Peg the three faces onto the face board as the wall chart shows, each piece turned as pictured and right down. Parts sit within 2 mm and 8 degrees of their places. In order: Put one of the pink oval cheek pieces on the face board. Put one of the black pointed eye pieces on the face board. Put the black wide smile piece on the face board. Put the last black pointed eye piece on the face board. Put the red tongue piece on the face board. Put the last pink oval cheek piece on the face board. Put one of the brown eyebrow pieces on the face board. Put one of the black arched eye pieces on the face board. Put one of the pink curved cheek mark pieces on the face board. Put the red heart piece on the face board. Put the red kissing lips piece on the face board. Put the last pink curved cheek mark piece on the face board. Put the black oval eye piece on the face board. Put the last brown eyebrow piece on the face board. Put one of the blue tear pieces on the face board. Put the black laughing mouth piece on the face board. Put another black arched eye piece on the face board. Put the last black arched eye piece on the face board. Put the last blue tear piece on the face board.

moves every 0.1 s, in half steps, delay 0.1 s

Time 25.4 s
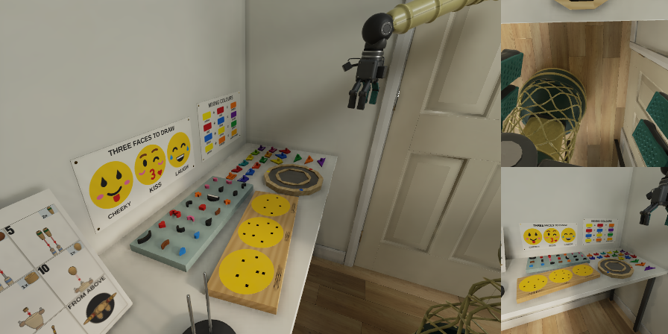C525 R597539462501600500567500574112e710444474

hold
R499494498
R499480498e500482500
R500462500e500464500
R500452500e502454499
R499450498e501456498
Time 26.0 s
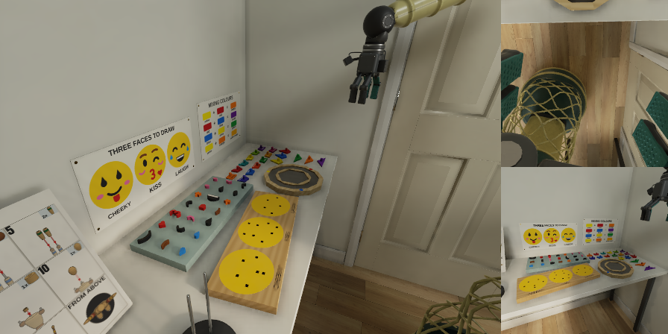C525 R597533462500600500567500574112e711441474

R500454500e501458498
R500464500e498460501
R499478498e495468506
hold
R500500500
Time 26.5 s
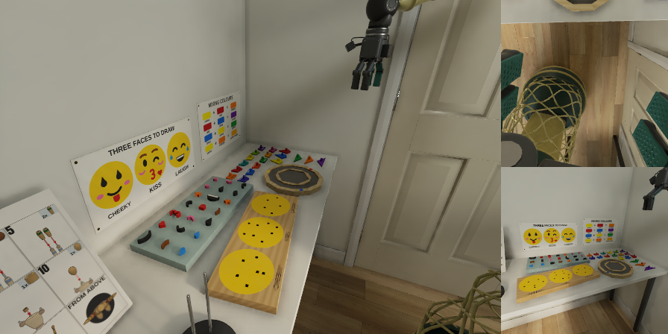C525 R597524462501600500567500574112e710430474

hold
hold
hold
B501500502
B502500509
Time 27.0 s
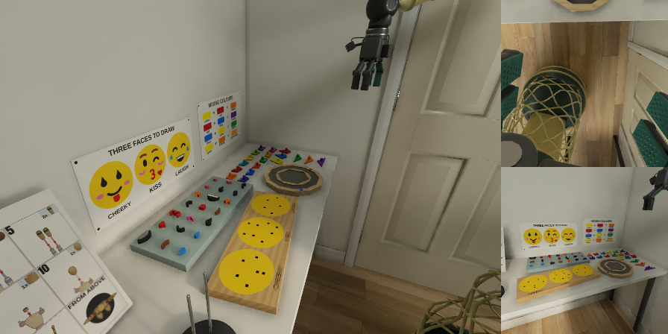C525 R597524462501600500567500574112e710429475

B504500520
B507500531
R495502497 B510500541
B512501550
B513501558
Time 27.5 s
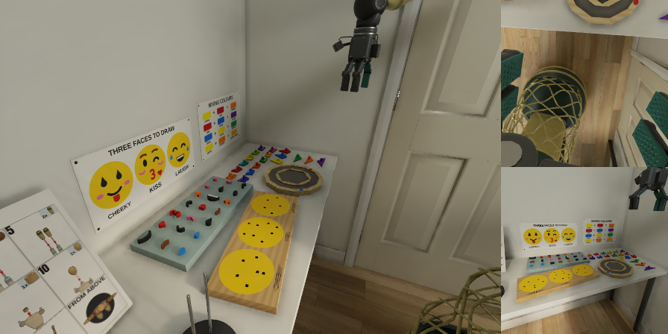C525 R581524452500600500559500581112e696429477

R499498496 B515501564
R499498496 B517501570
B517501575
B518501579
B519502581
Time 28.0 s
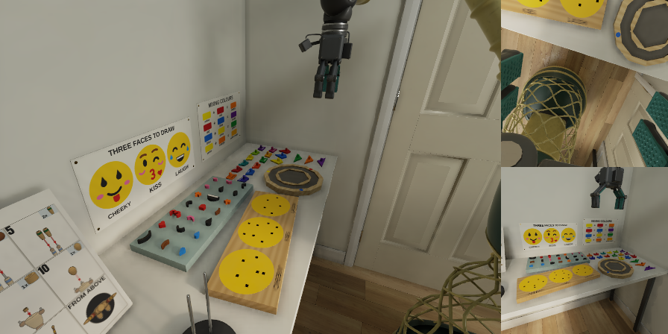C525 R549524423501600500536500593112e656429476

B519502580
B518501578
B518501575
B517501572
B515501566
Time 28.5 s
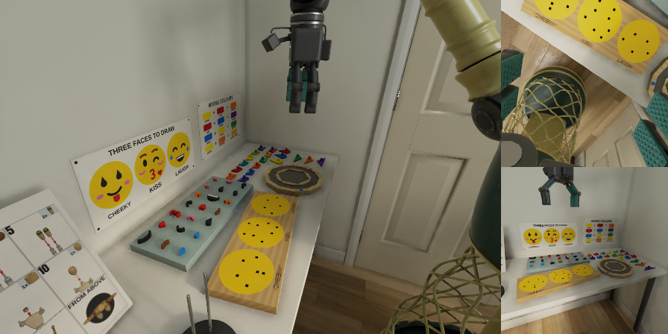C525 R522524377501600500505500600112e601429459

B514501559
B512501551
B510501542
B508501532
R501498502 B505500522
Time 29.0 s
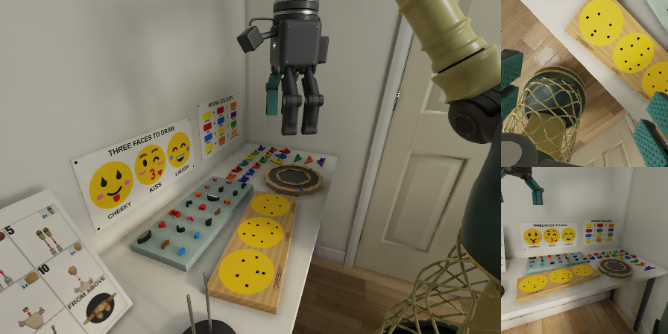C525 R513524350500600501488499599112e580429445

R501498504 B502500511
R504498505
hold
hold
hold
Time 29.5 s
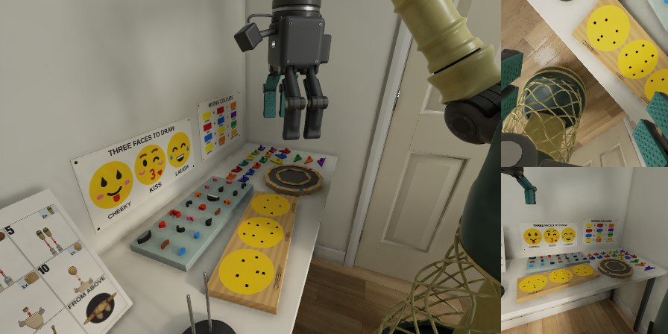C525 R513524346500600500485500599112e575429442

hold
hold
R493502512500504500493
R484504530500506500486
R472506552500508500500
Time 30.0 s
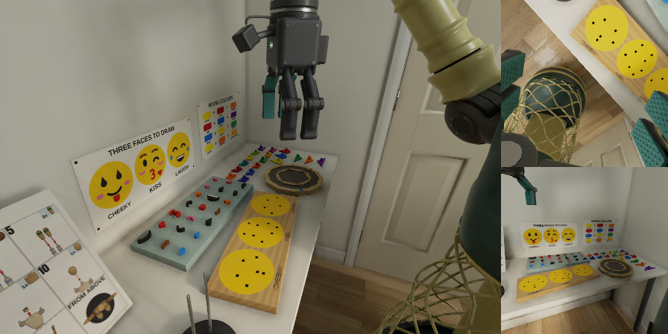C525 R511524349500600500487500599099e575430444

R463510572500512500492e503518545
R454518589500514500500e502526556
R447524600500512500493e501530558
R442530605500512500500e501532558
R442532605502512501492e501532552
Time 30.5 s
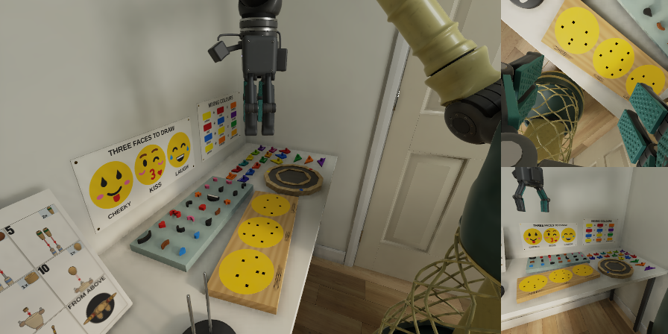C525 R500529370501600500497500600085e576435455

R444536605502512501500e500534548
R446540602501512502493e498534547
R446544602501512502500e494536544
R447550600502512499492e493538538
R447554600502512499500e490540535
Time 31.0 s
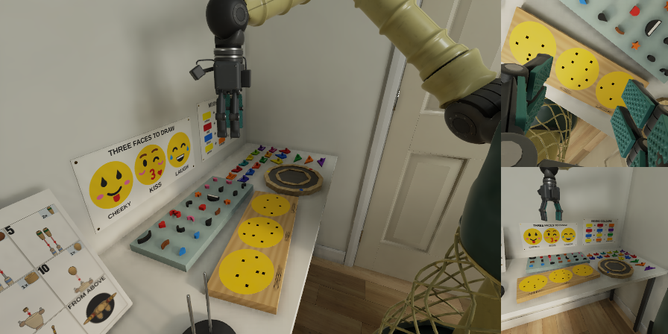C525 R484541401501600500510500600064e575447471

R448556597502512501493e489538533
R450558595501512502500e488538529
R449562593501514502492e485542526
R448566591502514501500e482544522
R450570590502512501493e479544519
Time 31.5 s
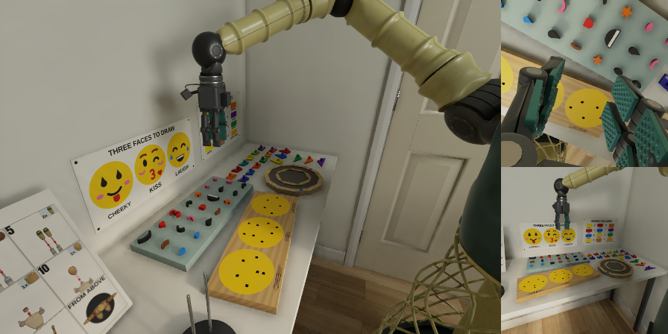C525 R472556425501600499521500598050e572456478

R454572587501512502500e476546518
R453574585501512502493e476548516
R454580583501512502500e472550511
R457582580502512501492e471550507
R464576567502512501500e472546504
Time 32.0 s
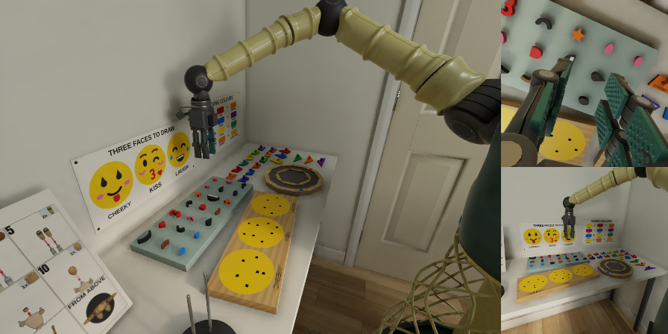C525 R458579451502600500533500594029e563473483

R470566553501512502493e476542503
R480552531501510504500
R488536516501508504500
R495516504
hold
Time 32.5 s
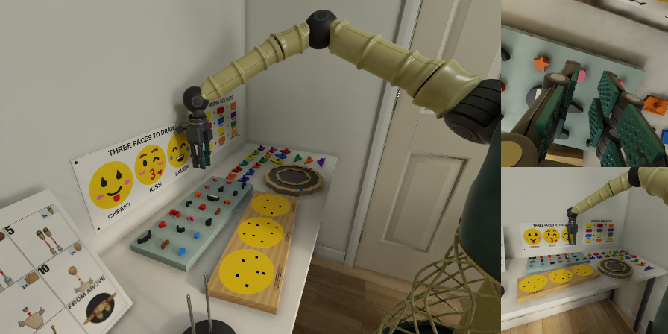C525 R454592460500600500540500591022e559480483

R501498498
hold
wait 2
R501498496
R501496496
hold
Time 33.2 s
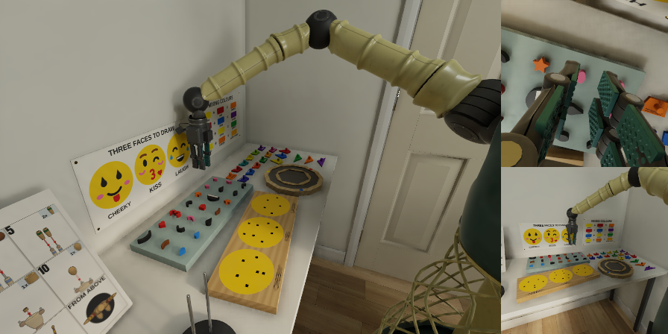C525 R454592459500600500540500592022e559480483

hold
hold
R499520498
R502542499
R502560499e482526497
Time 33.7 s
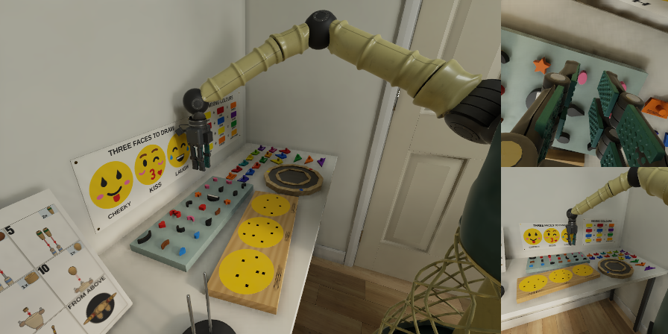C525 R454596459500600500540500592023e557481482

R502564499502500499500e480532498
R502558499
R501542498
R501520498
hold
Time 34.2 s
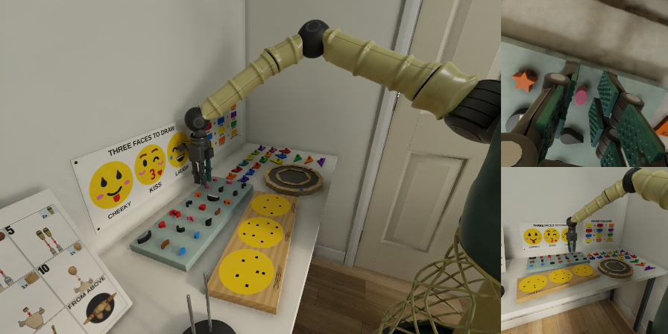C525 R454609459501600501540499592022e554487481

hold
R502512499
R502526499498502501500
R500522500
R500510500501500502485
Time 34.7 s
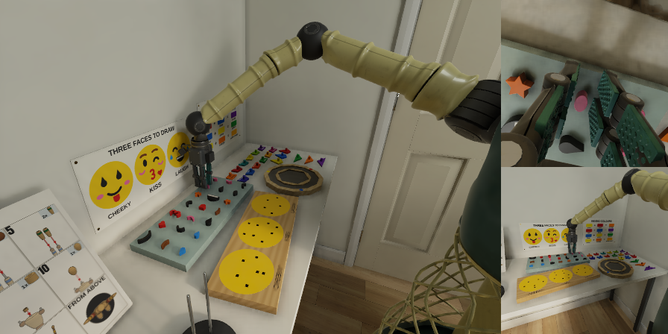C525 R454613459501600500541500591022e553488481

hold
R501498498500500500500
hold
R500498500
R502486499
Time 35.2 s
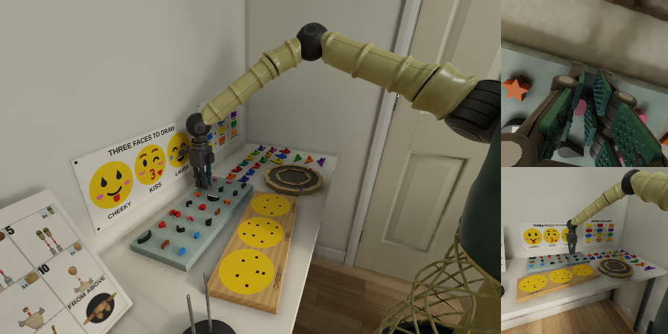C525 R454613459500600500541500591012e552489481

R501470498500498500500
R505450490500492500500e517478507
R511434476500482500500e524470509
R525434451502468499500e525464507
R538442426502456499500
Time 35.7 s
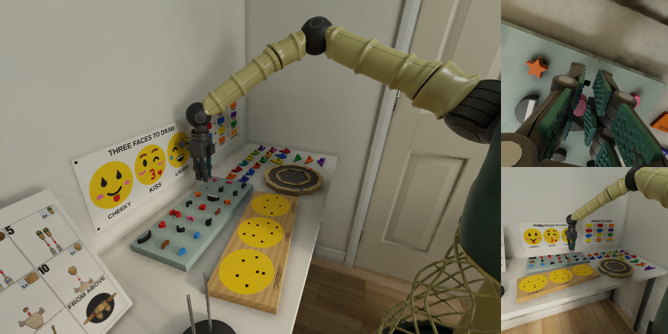C525 R456602456500600500532500595012e556484482

R549464406500450500500
R553482394499448498500e505476490
R556494389499450498500e498482486
R556496389499450498500e495482483
R558496390499450498500e491484478
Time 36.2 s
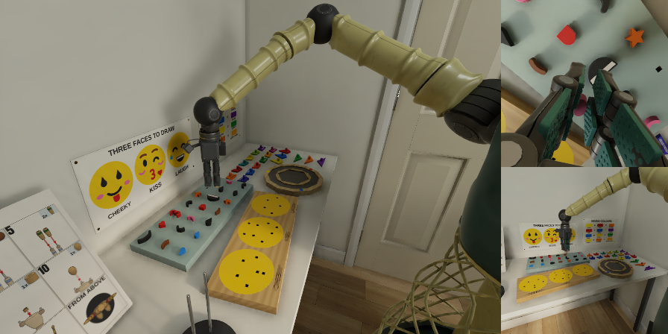C525 R469595429500600501486499599012e559476481

R558496388500450500500e485486471
R556500389500450500500e482486470
R556502389498448499500e479488465
R558504390499448498500e475490460
R558504388499450498500e471492454
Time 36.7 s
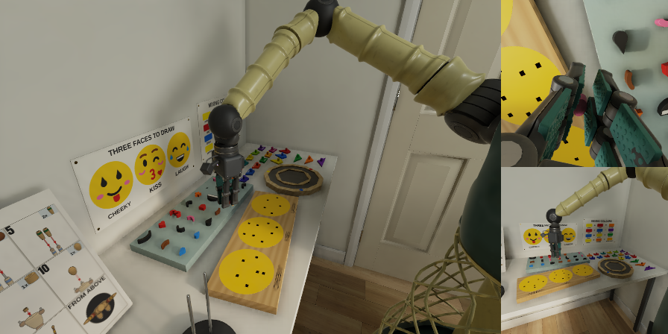C525 R484595399500600501442499581012e555471472

R556504389498450499500e470492449
R555506391498450499500e469494447
R550510403500450500500e468502449
R541514421500452500500
R529518443498460499500
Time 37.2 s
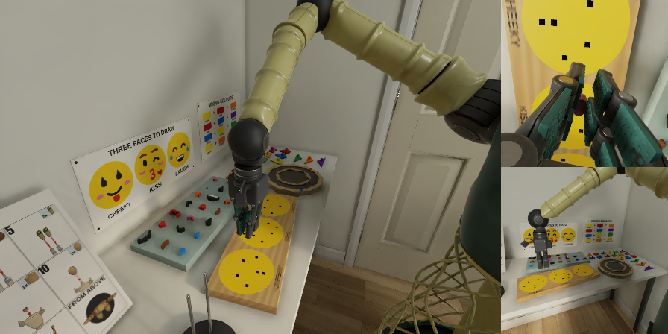C525 R498597371500600501411499546012e547469458

R519520465498472499500
R509522481498486501500
R504524493
R501516498500500500500
hold
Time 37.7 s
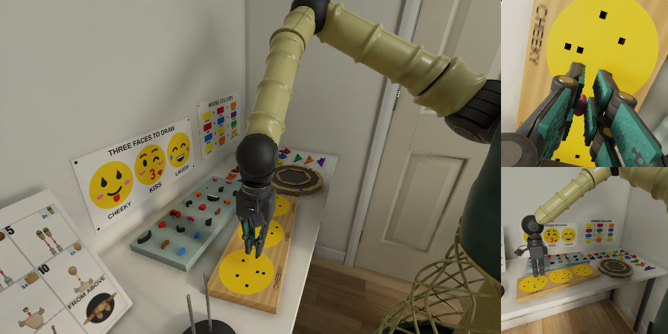C525 R502603364500600500404500530012e542471451

hold
R500514500e494512500
R500532500e488518493
R500534500e487516491
R500524500e489514493
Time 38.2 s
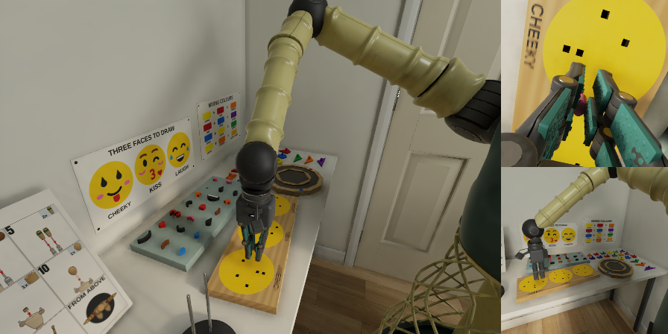C525 R502608364500600500404500530012e539474450

R502510499
R502504499
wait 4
R500500500
hold
hold
R500502500500498500500
R501504502
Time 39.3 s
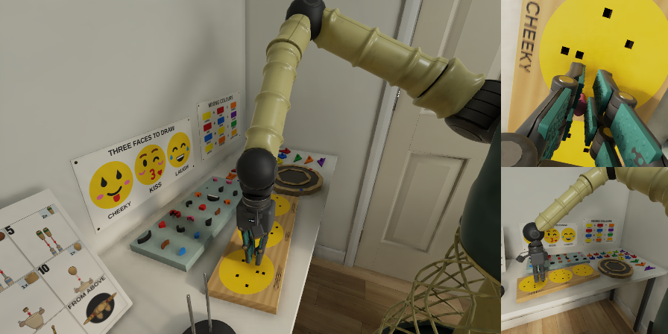C525 R502610365500600500404500529012e539475450

R501506502500498500500
R500506500
R499506498
R500508500
R500510500
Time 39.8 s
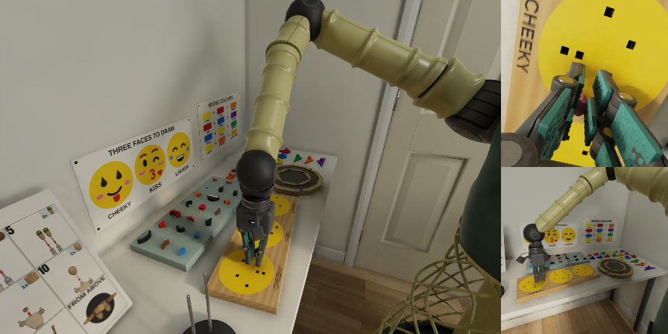C525 R502611365500600500404500528012e538476449

R500508500
R500508500
R500506500
R500504500
hold
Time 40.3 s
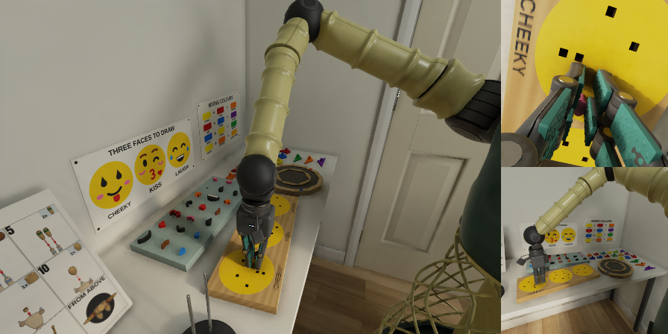C525 R502613365500600500404500528012e537477449

hold
R500500500
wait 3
R500500500500500500510
R500500500500500500506
hold
hold
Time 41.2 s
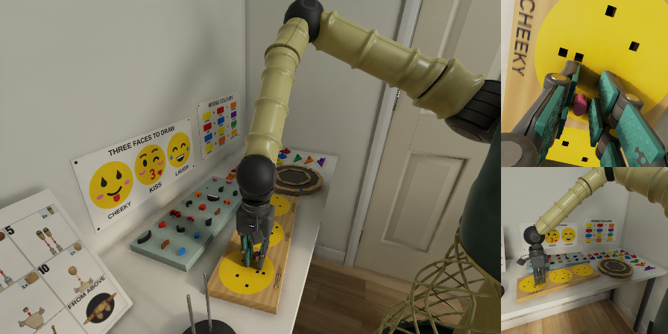C525 R502614365500600500404500528018e537477449

R499494498
R500482500
R497472503
R489472512500502500500
R472478525500504500509
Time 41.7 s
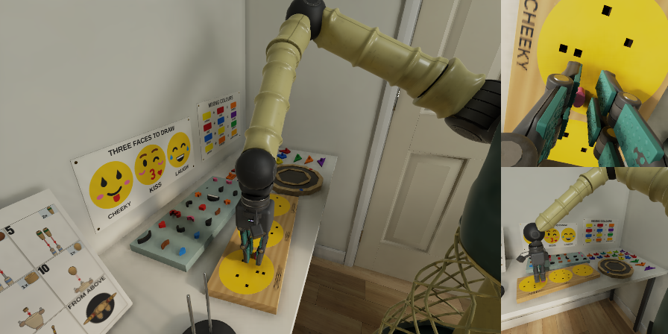C525 R501609366500600500404500529018e539475450

R449482545500506500500e513510536
R433488560500506500500e513518544
R423494570500506500500e510522541
R420498573501508502500e507524536
R418500573501508502500e505526530
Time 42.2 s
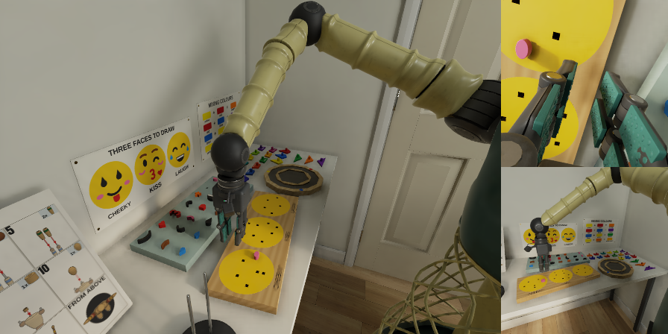C525 R485606380500600500406500534027e542478459

R422502572502506501500e501526523
R431506563502506501500
R444510550501506502500
R464516532501506502500
R481514518
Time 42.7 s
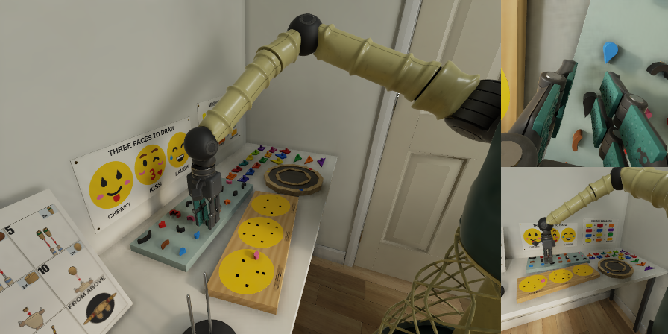C525 R466608398500600500408500540027e542486465

R492506507
hold
hold
hold
R501512498
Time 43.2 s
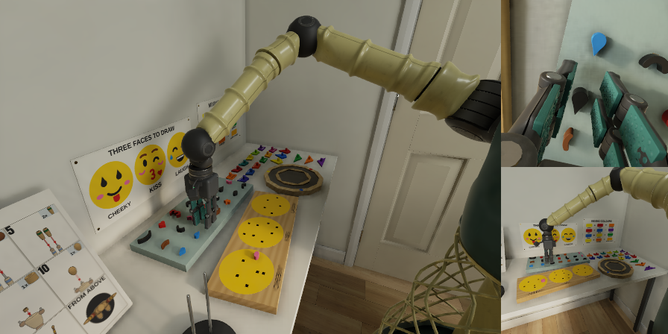C525 R465609399499600501408499540027e542486465

R501524498
R502522499
R500508500500500500482
R499500498
hold
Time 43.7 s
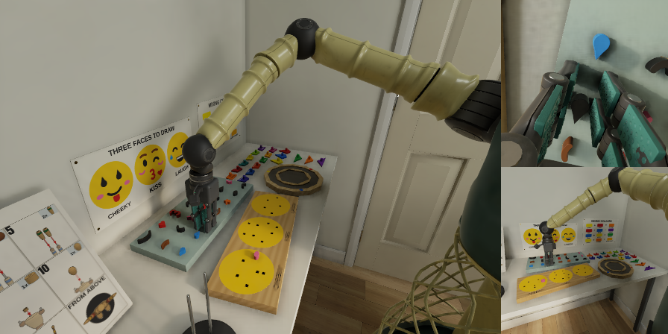C525 R465613399500600501409499540017e540488464

hold
R502498499
R502486499e504500507
R501474498500498500500e509494508
R505466490500486500500e508490506
R514468479500468500500e507488504
